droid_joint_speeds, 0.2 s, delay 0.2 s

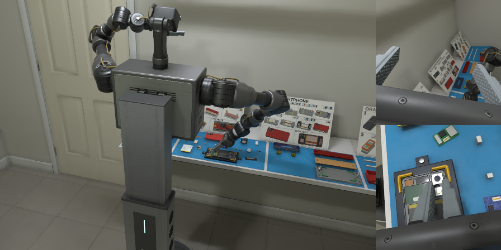R joints 70 41 -122 89 -14 16 -134, 463 -189 34, -1 67 -74, 100 2 0, 12. L joints 104 35 -38 137 -64 -14 -62, 406 28 735, 46 -88 -7, -82 -39 -42, 110. Torso joints 862. Base. Camera -1124 -441 1033, 85 23 -47, 28 -96 3

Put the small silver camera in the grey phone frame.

[0.02, 0.01, 0.00, 0.03, -0.01, -0.01, 0.01, 0.75, 0.00, 0.00, 0.00, 0.00, 0.00, 0.00, 0.00, 0.00, 0.000, 0.000, 0.000, 0.00]
